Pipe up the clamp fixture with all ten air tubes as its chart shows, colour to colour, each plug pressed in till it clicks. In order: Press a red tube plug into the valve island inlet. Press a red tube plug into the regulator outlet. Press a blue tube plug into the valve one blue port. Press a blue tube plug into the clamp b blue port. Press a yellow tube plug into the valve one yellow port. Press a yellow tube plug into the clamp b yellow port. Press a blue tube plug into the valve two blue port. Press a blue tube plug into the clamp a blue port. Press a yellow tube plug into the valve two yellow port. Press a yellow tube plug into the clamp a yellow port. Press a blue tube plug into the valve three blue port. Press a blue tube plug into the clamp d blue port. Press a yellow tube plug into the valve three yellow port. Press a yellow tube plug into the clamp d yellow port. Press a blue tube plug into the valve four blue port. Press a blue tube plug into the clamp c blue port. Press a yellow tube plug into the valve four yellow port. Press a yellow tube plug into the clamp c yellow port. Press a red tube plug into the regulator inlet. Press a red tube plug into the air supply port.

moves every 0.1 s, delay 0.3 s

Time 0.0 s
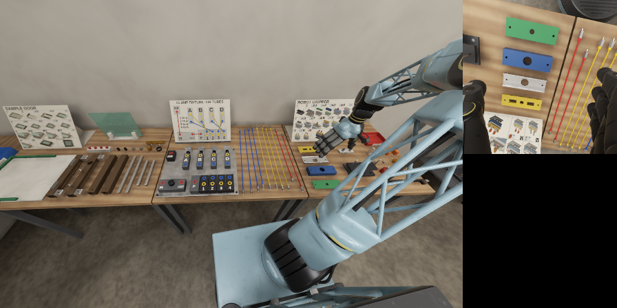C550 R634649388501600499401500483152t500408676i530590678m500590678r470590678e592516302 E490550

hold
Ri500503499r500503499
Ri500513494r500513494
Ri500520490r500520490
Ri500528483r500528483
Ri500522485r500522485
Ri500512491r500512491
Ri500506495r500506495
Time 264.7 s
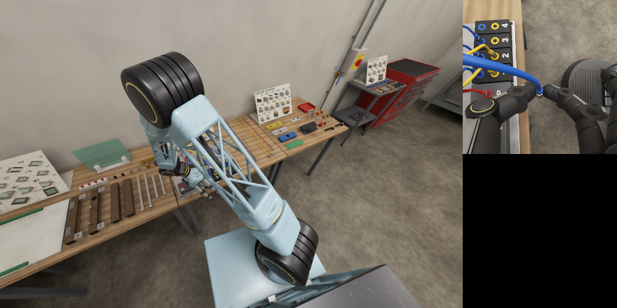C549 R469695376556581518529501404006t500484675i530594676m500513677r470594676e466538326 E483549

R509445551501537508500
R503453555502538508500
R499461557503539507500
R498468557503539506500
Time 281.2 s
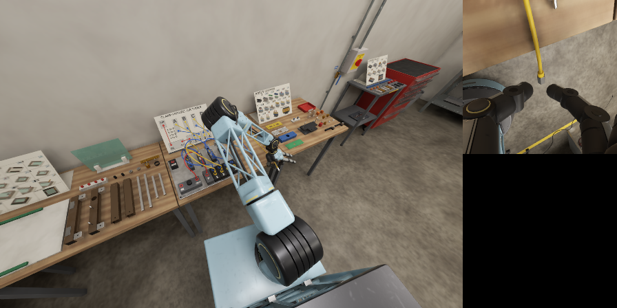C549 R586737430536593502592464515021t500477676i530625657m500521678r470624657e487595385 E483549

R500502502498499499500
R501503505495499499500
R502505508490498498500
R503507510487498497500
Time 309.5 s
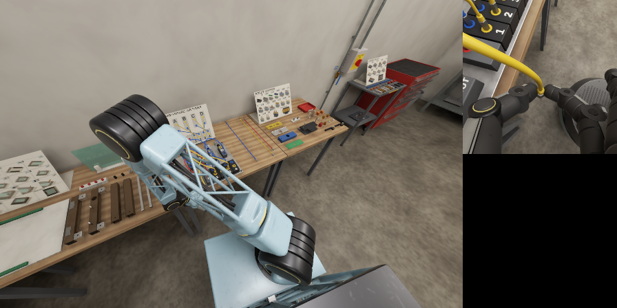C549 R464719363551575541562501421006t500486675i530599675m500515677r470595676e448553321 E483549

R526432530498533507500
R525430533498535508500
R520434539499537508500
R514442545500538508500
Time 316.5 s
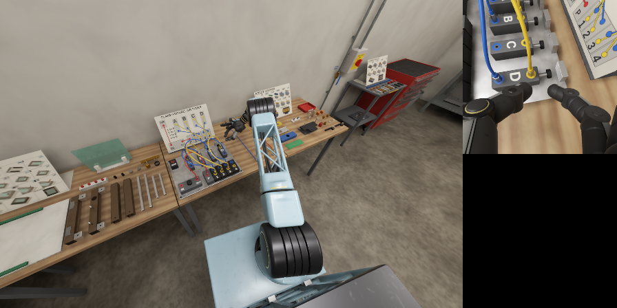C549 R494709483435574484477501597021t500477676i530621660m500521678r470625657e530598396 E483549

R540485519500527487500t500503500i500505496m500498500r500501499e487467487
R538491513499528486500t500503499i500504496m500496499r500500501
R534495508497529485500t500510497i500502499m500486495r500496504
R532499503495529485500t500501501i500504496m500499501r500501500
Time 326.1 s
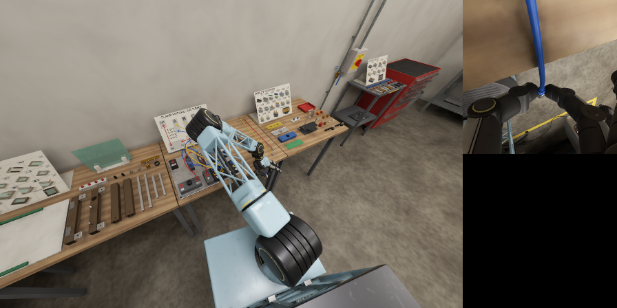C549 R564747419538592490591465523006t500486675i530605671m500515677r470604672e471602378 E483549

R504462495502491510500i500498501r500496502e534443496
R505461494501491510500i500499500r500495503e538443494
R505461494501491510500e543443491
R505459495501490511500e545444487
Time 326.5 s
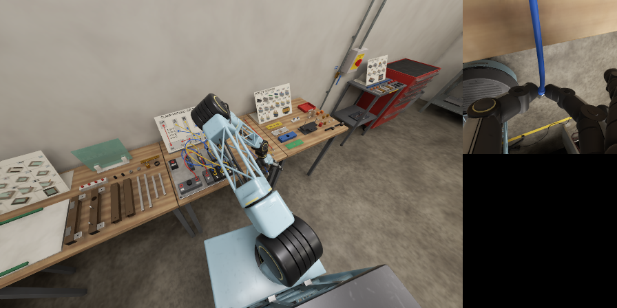C549 R565737417530595495591472530006t500486675i530598675m500515677r470601673e479587378 E483549

R505456495500489511500i500498501m500464480r500499500e543447483
R504454495500489511500e541450479
R505451494501487511500e539451474
R505447495502485511500t500521490i500498500r500498500
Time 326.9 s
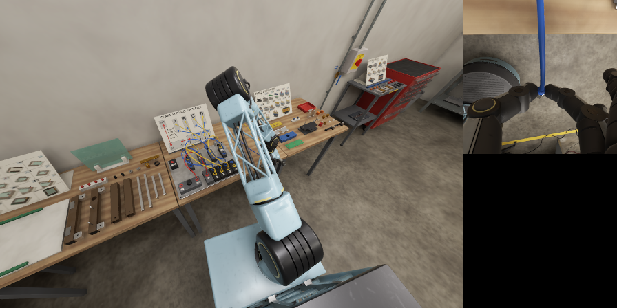C549 R567720415516599501589485544006t500486675i530597675m500515677r470597676e496563374 E483549

R505444495502483510500
R504442496503481509500
R503440496504480508500
R503435496504478508500e526463455
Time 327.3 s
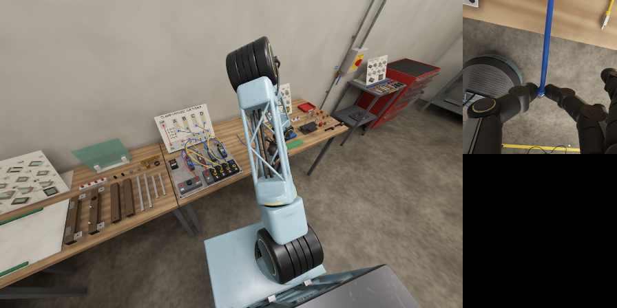C549 R568698413501600505579496561006t500486675i530594676m500515677r470595676e513541363 E483549

R504432497504475509500e525467455
R504430498504474510500e525473458
R504432498504474510500e523479463
R502437497503474511500e520485473
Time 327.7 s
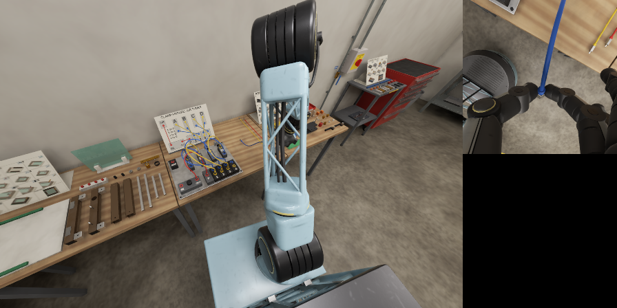C549 R569672411487599510557499582006t500486675i530594676m500515677r470594676e525523344 E483549

R499446496502474511500
R497461494500474512500
R493476492499474514500
R489493490498473515500
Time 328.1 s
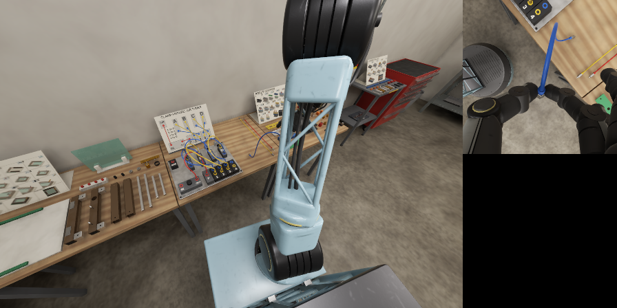C549 R570645410470595508522499598006t500486675i530594676m500515677r470594676e535514328 E483549

R485507488497473516500
R481520487495473516500
R479529487494475515500
R477537489493478513500
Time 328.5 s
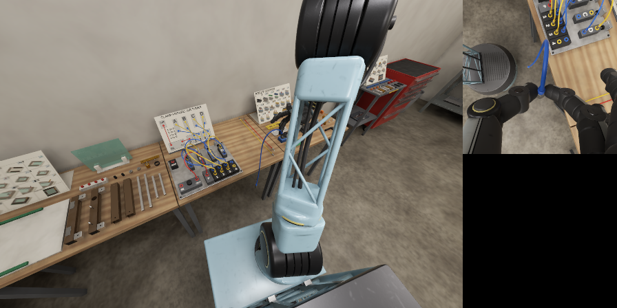C549 R566636405453588493483499599006t500486675i530594676m500515677r470594676e541514329 E483549

R476542491494482510500e500529542
R475547495495487507500e496529540
R474551498496492505500e496529537
R474556502498497503500e496530535
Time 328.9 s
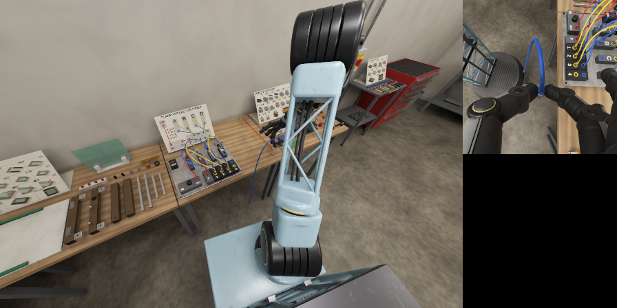C549 R557649399443576468451500587006t500486675i530594676m500515677r470594676e544523344 E483549

R474559505499502502500e495531532
R474558509500505500500
R474553513501508500500
R473545518501511500500
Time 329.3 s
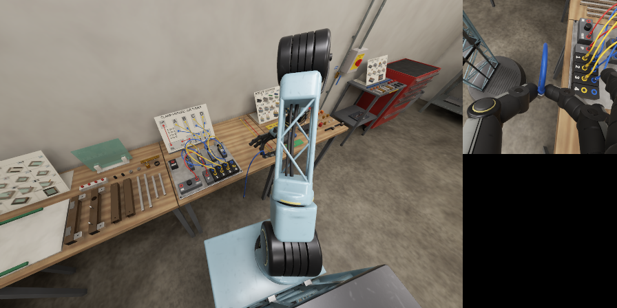C549 R546671399442570459442500582006t500486675i530594676m500515677r470594676e543536360 E483549

R473537522502514500500
R471527528502517499500e494514512
R471519533502520499500e493509508
R471514536502522500500e494505504
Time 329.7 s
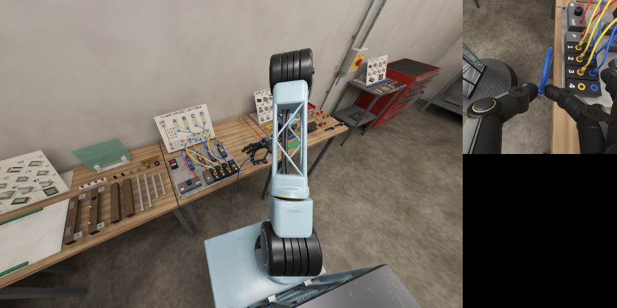C549 R536690404438570464450500587006t500486675i530594676m500515677r470594676e542548372 E483549

R471511536502522500500
R471510533502521500500
R471511528502518500500
R473513522502514500500
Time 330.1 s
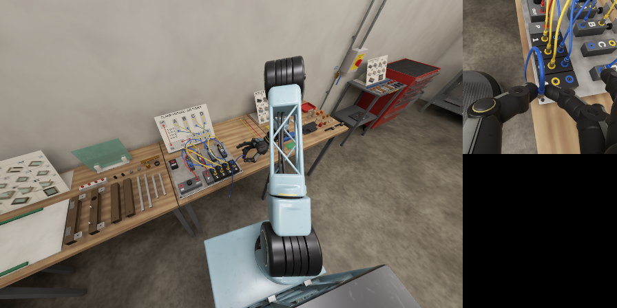C549 R522701420431570485478499598006t500486675i530594676m500515677r470594676e539554377 E483549

R474513517502510500500
R476513511501507500500
R478513506e487507504
R482511503
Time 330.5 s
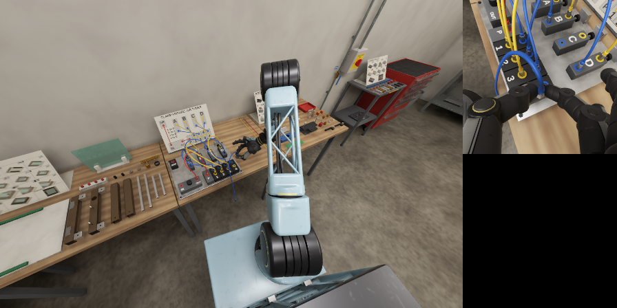C549 R510706431429571501500498600006t500486675i530594676m500515677r470594676e536556378 E483549

R486508502
R491505501
R495504501
hold
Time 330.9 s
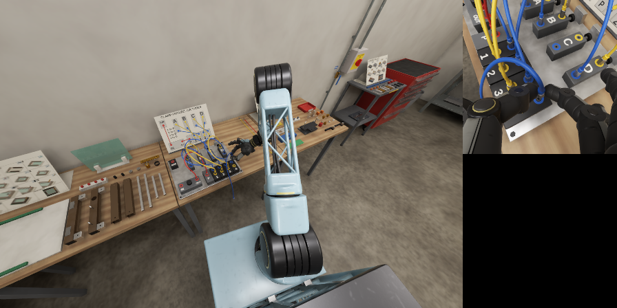C549 R502711433429571504504498600006t500486675i530594676m500515677r470594676e532560380 E483549

hold
hold
hold
hold
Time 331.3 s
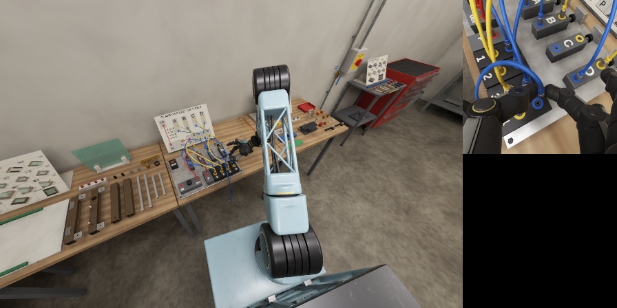C549 R500713434429571505504497600006t500486675i530594676m500515677r470594676e531561381 E483549

hold
hold
hold
hold
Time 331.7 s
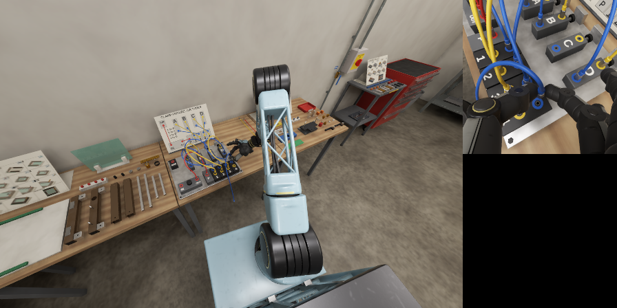C549 R500713434429571505504497600006t500486675i530594676m500515677r470594676e531561381 E483549

Rt500520491m500463479
hold
hold
hold
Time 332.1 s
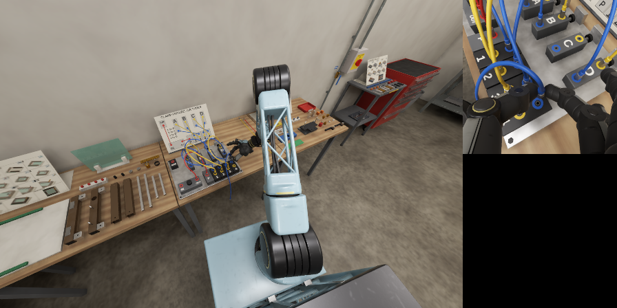C549 R500713434429571505504497600006t500486675i530594676m500515677r470594676e531561381 E483549

hold
hold
hold
hold
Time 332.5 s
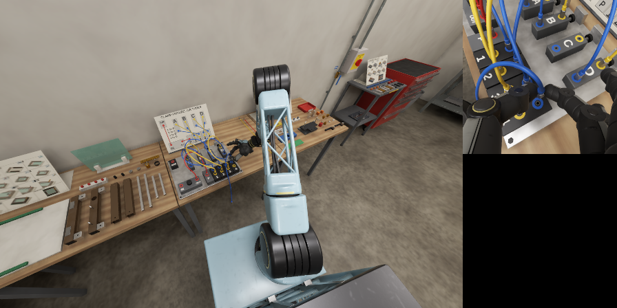C549 R500713434429571505504497600006t500485675i530594676m500515677r470594676e531561381 E483549

hold
hold
hold
hold
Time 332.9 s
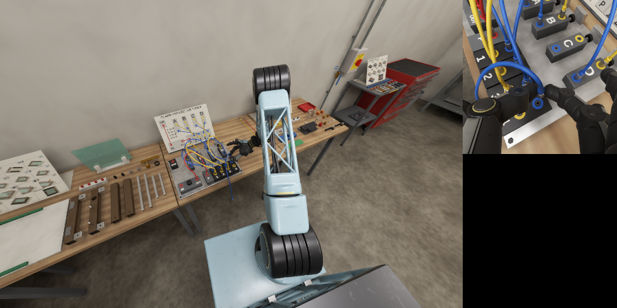C549 R500713434429571505504497600006t500485675i530594676m500515677r470594676e531561381 E483549

hold
hold
hold
hold
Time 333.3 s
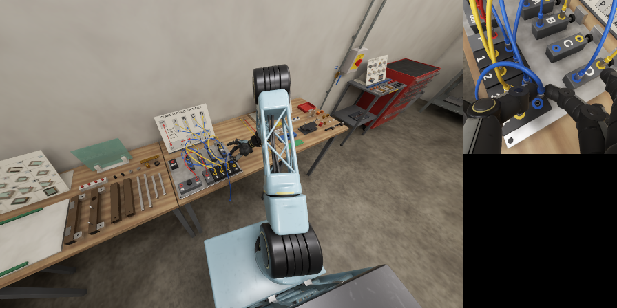C549 R500713434429571505504497600006t500485675i530594676m500515677r470594676e531561381 E483549

hold
hold
hold
hold
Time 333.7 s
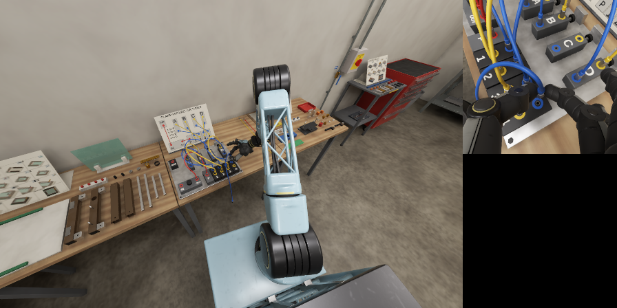C549 R500713434429571505504497600006t500485675i530594676m500515677r470594676e531561381 E483549

hold
hold
hold
hold
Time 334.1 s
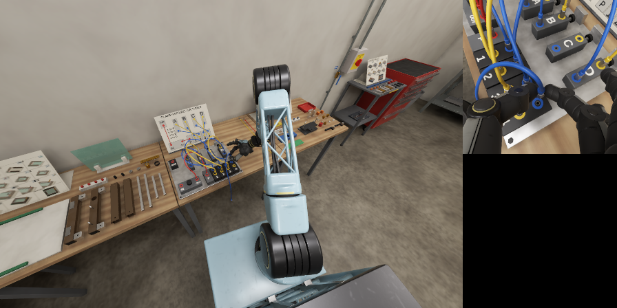C549 R500713434429571505504497600006t500485675i530594676m500515677r470594676e531561381 E483549

R501503499
R502507499
R504512499
R505515500
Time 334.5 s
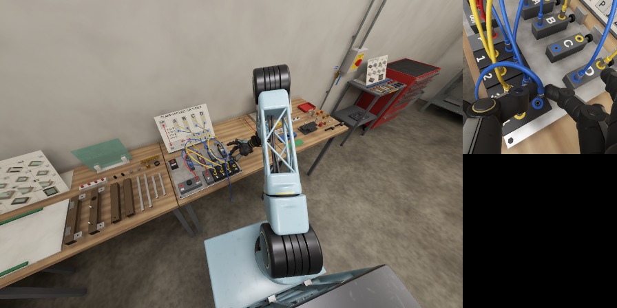C549 R500713434429571505504497600006t500485675i530594676m500515677r470594676e531561381 E483549

R504515499
R502513499
R501510500
R501509500
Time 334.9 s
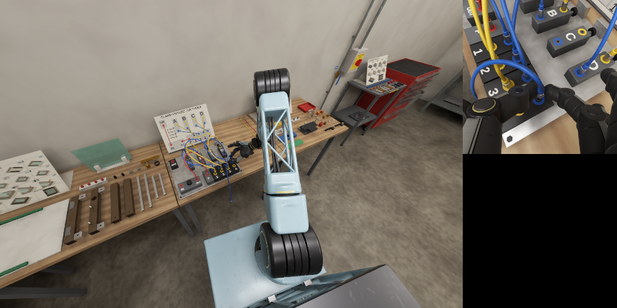C549 R501718433429571505504497600006t500485675i530594676m500515677r470594676e532565383 E483549

R501509500
R500509500
R500509500
R500508500
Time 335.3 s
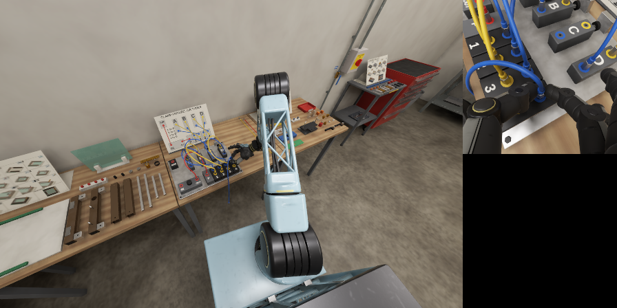C549 R502723433429570505504497600006t500486675i530594676m500515677r470594676e533568385 E483549

hold
hold
hold
hold
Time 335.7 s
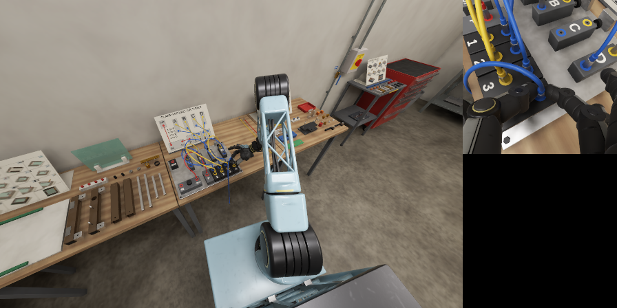C549 R502724434429570505504497600006t500486675i530594676m500515677r470594676e534570387 E483549

hold
R500505500500500500500
hold
hold
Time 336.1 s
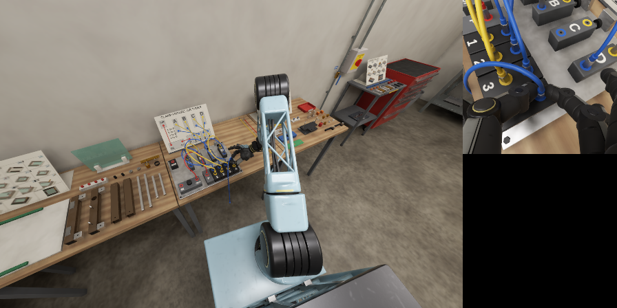C549 R502724434429570505504497600006t500486675i530594676m500515677r470594676e534570387 E483549

hold
hold
hold
hold
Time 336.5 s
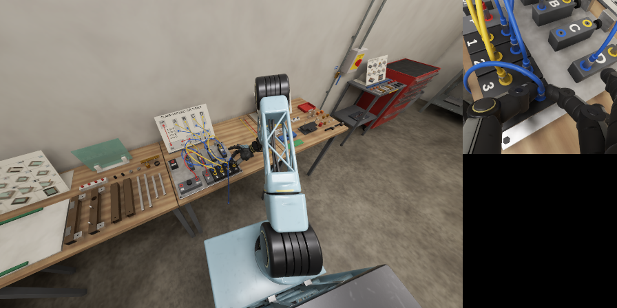C549 R502724434429570505504497600006t500486675i530594676m500515677r470594676e534570387 E483549

hold
hold
hold
R500503500t500510496m500480491
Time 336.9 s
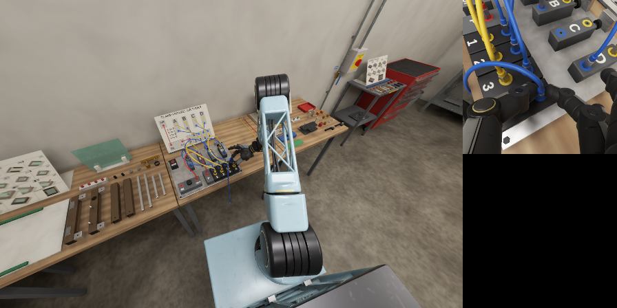C549 R502724434429570505504497600006t500486675i530594676m500515677r470594676e534570387 E483549

R500501500t500499500m500499500
R499500500m500501500
hold
Rt500499500
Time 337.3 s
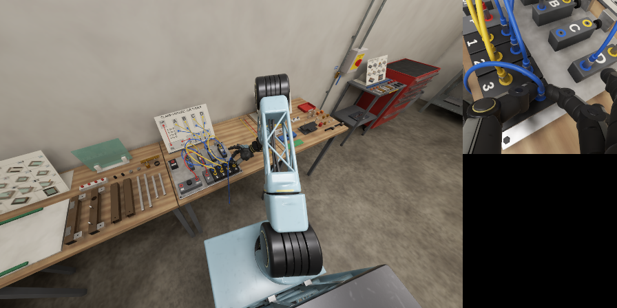C549 R502724433429570505504497600007t500485675i530594676m500515677r470594676e534570387 E483549

Ri500502499m500500499r500502499
R500500500t500494500i500504498m500504500r500504498
Rt500493500i500517491m500506500r500517491
Ri500520489r500520489
Ri500516490m500501500r500516490
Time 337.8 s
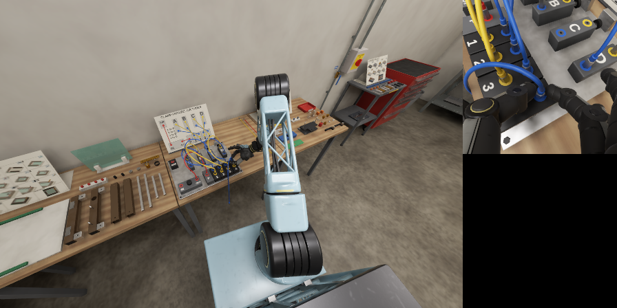C549 R502724433429570505504497600012t500483675i530595676m500518677r470595676e534570386 E483549

R502498500i500514490r500514490
R506495499i500510492r500510492
R513488499r500508494e502491496
R520480498i500504497e505486493
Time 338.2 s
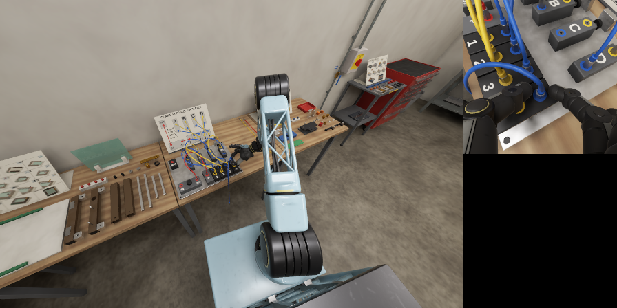C549 R502724433429570505504497600023t500476675i530614665m500522678r470614665e534570386 E483549

R528471495500498501500i500503498r500502498e510480489
R536464490500494501500
R542458484499489502500
R545455477498483503500m500501500
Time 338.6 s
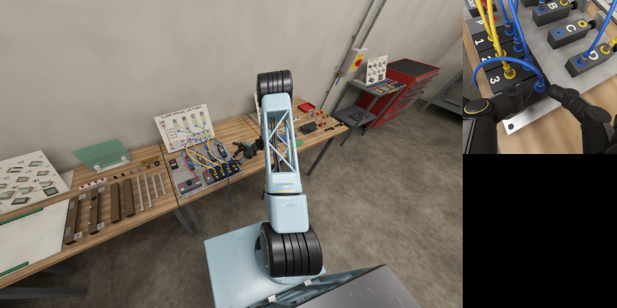C549 R508718432429570505504497600022t500476675i530624657m500521678r470624657e535566384 E483549

R545454469498477504500
R544454463497473505500e513486490
R537457462496470504500
R527463463495467504500t500499500
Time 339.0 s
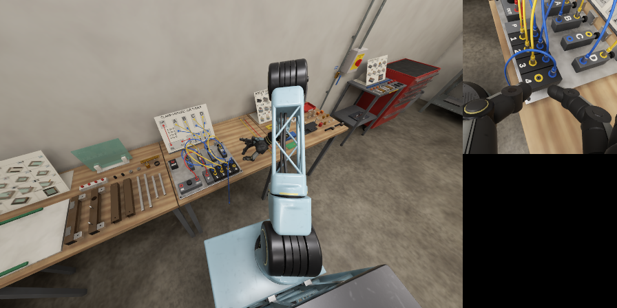C549 R525700424427568492486497599023t500476675i530625657m500522678r470624657e543556378 E483549

R512472465495465503500
R498480467495463503500
R482487469496461502500e467501501
R471493470496460502500e458501500
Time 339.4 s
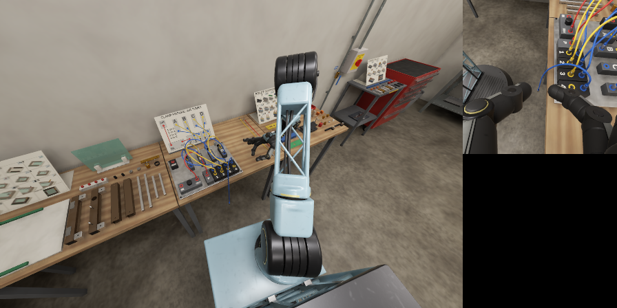C549 R540683408434564460447499585024t500476675i530625657m500522678r470624657e546550373 E483549

R466496470496459501500e453500498
R465496469496459501500e452497493
R465496468496459500500e450495488
R465496467497459499500e449493484
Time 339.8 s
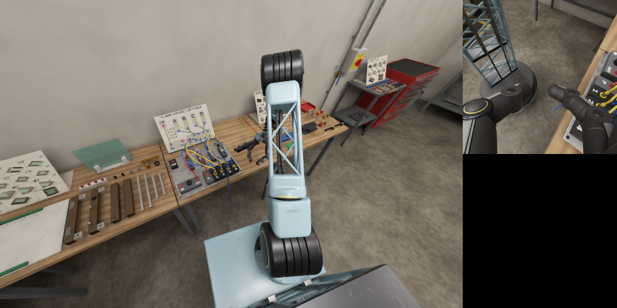C549 R532678394464560428411499545024t500475675i530625657m500522678r470624657e535549373 E483549

R465498468497460499500e449492480
R466500468497460499500e449493477
R468506470498460499500e450496476
R470514473499459500500e451498476
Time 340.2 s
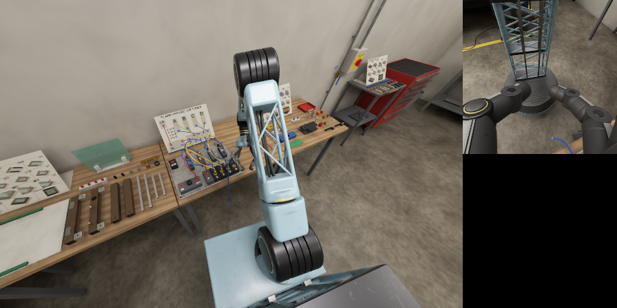C549 R520676381510556418401500488024t500475675i530625657m500522678r470624657e515546368 E483549

R473523478500459501500
R475531481501460501500
R477536483502461502500
R478538484502460503500
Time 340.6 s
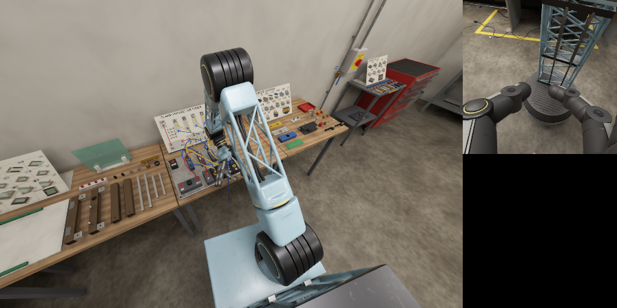C549 R508680370554554435423500436024t500475675i530625657m500522678r470624657e495544359 E483549

R479539484502460503500
R481539483501460503500
R482539484501460504500
R483539484500460504500e452516460
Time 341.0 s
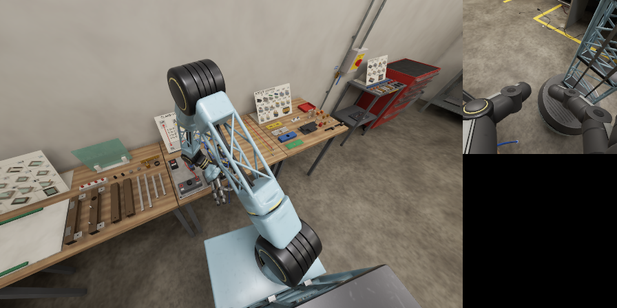C549 R499695364579557475470499405024t500475675i530625657m500522678r470624657e476548350 E483549

R485543487499462504500
R488548490499465504500
R492555496499471505500
R497560501498476505500
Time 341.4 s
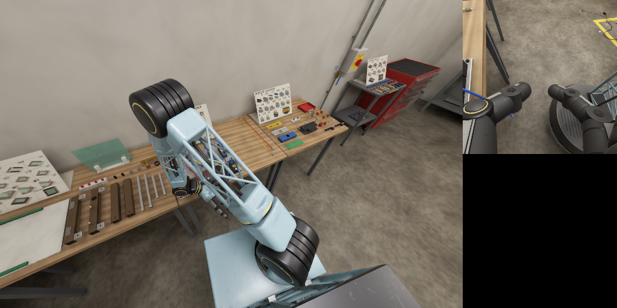C549 R492711359578560520526499403024t500475675i530625657m500522678r470624657e456555337 E483549

R500562505498480504500
R502562507498484503500
R503562508497486503500e476563499
R504562509497487504500e485563509
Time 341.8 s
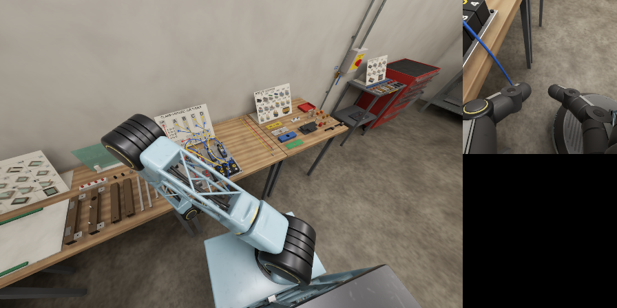C549 R489735359561564547561499421024t500475675i530625657m500522678r470624657e437573325 E483549

R504563511497487504500e488563508
R503563512497487503500e492566507
R503564515497487503500e498567511
R504560520498489503500
